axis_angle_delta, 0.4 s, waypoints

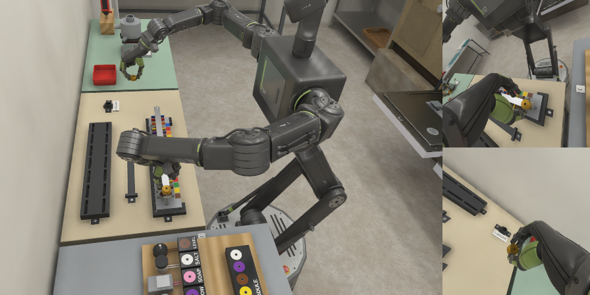R 512 -419 135, 1 0 -100, 100 -9 1, 20, tips 16 27 124, 24 63 125, 6 62 125, -10 41 57, -22 40 52. L 477 171 137, 0 1 -100, 79 61 1, 35, tips 15 -22 124, 24 -71 125, 6 -72 125, -9 -40 66, -21 -39 60. Base. Camera 594 897 947, -27 -69 -67, -96 28 9

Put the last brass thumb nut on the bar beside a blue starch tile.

right position: -4.6 10.5 0.1; rotation: 0.00 0.02 1.00 12.0; gripper: 0.6; thumb: 0.1 1.4 -0.4; index: -0.1 -0.6 -0.2; middle: 0.0 -0.7 -0.3; ring: -0.1 0.1 -0.1; little: 0.0 0.0 -0.1
left position: -0.1 0.0 0.0; rotation: -0.01 -0.01 1.00 50.2; gripper: 3.4; thumb: 0.0 0.0 0.0; index: 0.0 -0.1 0.0; middle: 0.0 0.0 0.0; ring: 0.0 0.0 0.0; little: 0.0 0.0 0.0
